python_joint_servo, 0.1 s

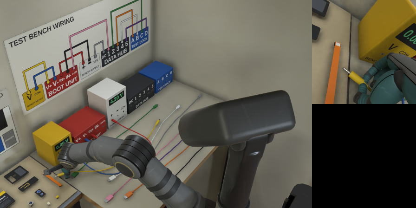R joints -22 39 -19 91 -21 26 60, 600 25 2, -1 7 -100, 84 -54 -5, 0, tips 15 34 88, 16 46 90, 5 37 60. Torso joints 502. Base. Camera -172 526 995, 47 -64 -61, -80 -61 2
arm.servo_j([-0.377, 0.678, -0.327, 1.585, -0.359, 0.447, 1.052])
arm.gripper.move(0.000)
arm.move_thumb(0.015, 0.034, 0.088)
arm.move_index(0.016, 0.046, 0.090)
arm.move_middle(0.005, 0.037, 0.060)
torso.move(0.502)
base.move(0.000, 0.000, 0.000)

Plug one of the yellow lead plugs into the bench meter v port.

arm.servo_j([-0.380, 0.680, -0.327, 1.584, -0.359, 0.447, 1.054])
arm.move_thumb(0.019, 0.052, 0.075)
arm.move_index(0.021, 0.028, 0.077)
arm.move_middle(0.005, 0.037, 0.057)
